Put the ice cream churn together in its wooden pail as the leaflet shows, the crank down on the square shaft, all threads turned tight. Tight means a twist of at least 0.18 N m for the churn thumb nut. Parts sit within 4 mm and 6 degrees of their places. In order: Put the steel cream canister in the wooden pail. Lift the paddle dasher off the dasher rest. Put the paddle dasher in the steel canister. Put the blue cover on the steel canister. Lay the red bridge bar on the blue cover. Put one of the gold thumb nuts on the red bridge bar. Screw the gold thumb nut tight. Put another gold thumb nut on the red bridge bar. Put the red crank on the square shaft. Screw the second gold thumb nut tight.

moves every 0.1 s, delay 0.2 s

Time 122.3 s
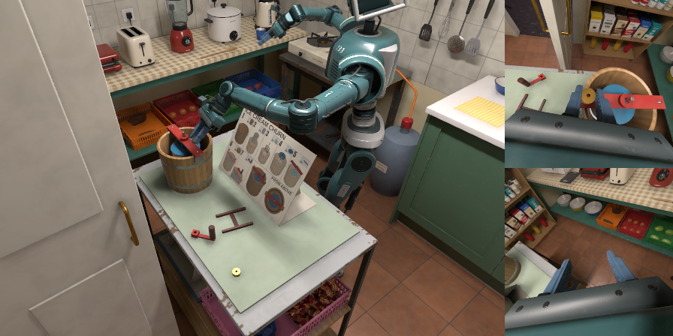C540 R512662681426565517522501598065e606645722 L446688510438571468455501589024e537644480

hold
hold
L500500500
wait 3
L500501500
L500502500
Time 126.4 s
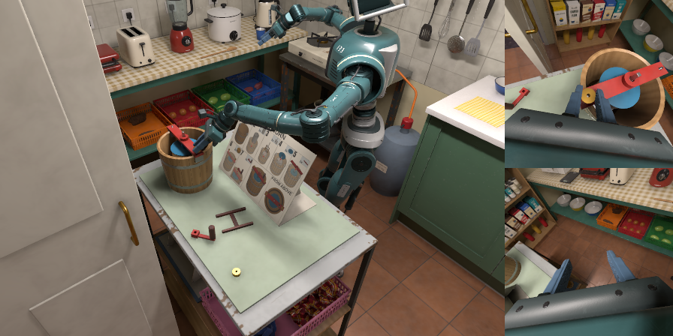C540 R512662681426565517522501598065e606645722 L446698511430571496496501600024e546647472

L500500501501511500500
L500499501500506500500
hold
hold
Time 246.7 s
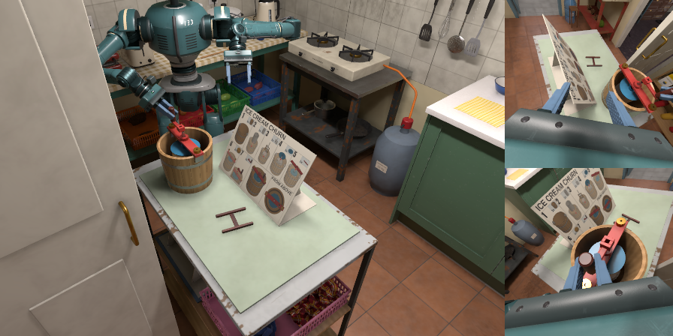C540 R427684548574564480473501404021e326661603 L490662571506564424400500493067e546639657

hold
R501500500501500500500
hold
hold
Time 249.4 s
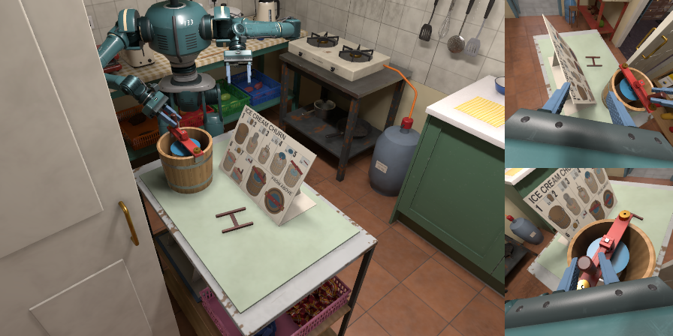C540 R428692548574564481475501403039e328665604 L490662571506564424400500493067e546639657

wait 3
R500496500
R500490500
R499482500
R499474500500500500505
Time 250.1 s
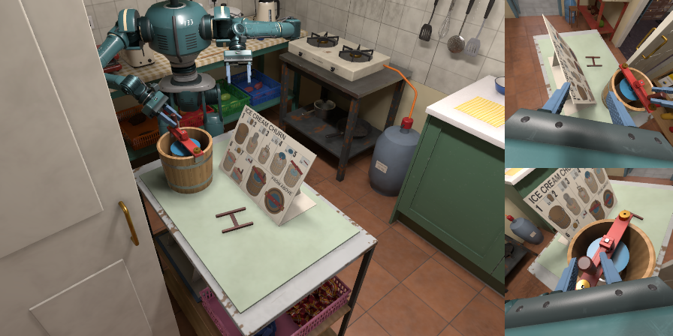C540 R428691548574564481475501403040e328664604 L490662571506564424400500493067e546639657

R500466501
R499461503500499500507
R496464509e494481499
R492472515500500500508e487483503
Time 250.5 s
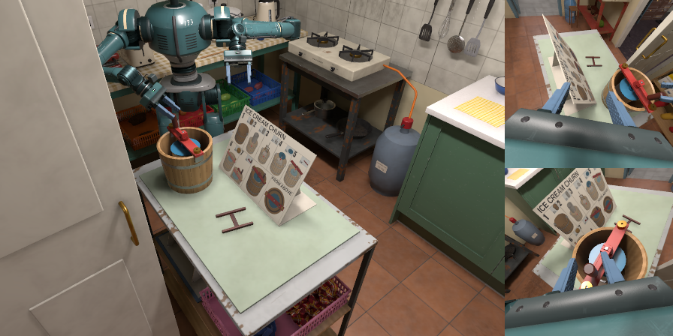C540 R428680548574564481474501403045e328659602 L490662571506564424400500493067e546639657

R486484525 L500500500
R482494533500500500505
R479501539
R478505541
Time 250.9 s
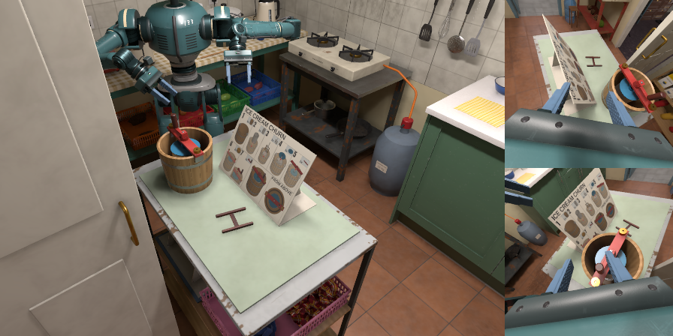C540 R424668555574565482475501403060e322653604 L490662571505564424400500493067e546639657

R480507538
R484506532
R488505523
R493503514
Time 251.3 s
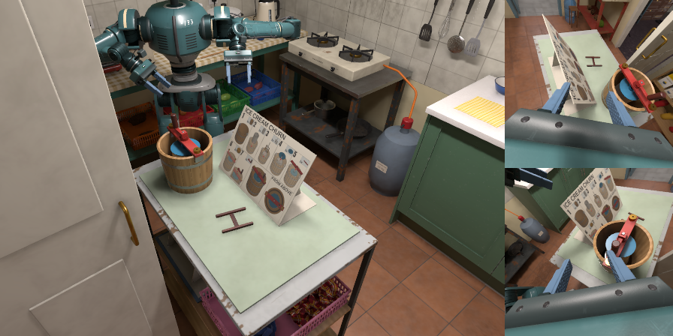C540 R415669572574564481475501403065e308654613 L490662571505564424400500493067e546639657

R497502506
hold
R500500500
hold
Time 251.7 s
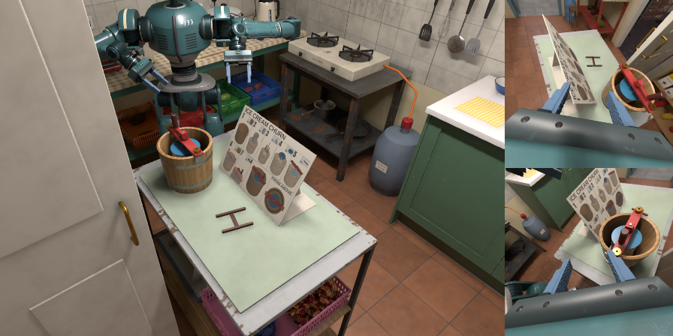C540 R411670579574564482475501403065e303654618 L490662571506564424400500493067e546639657

hold
hold
hold
hold
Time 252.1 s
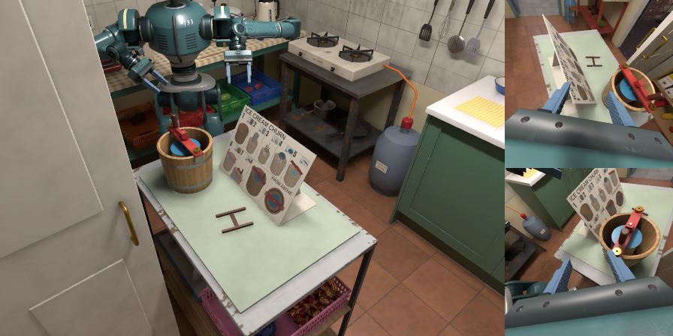C540 R411670579574564482475501403065e304654617 L490662571506564424400500493067e546639657

hold
hold
hold
hold
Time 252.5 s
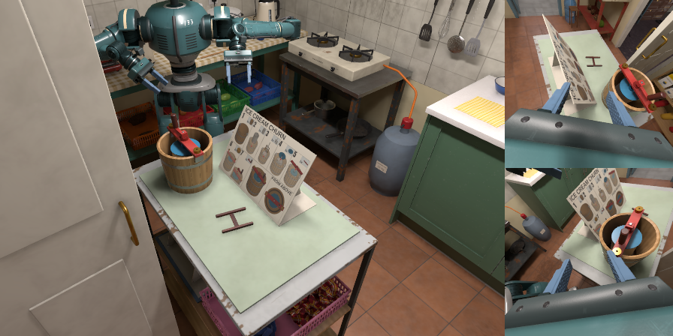C540 R411670579574564482475501403065e304654617 L490662571506564424400500493067e546639657

done
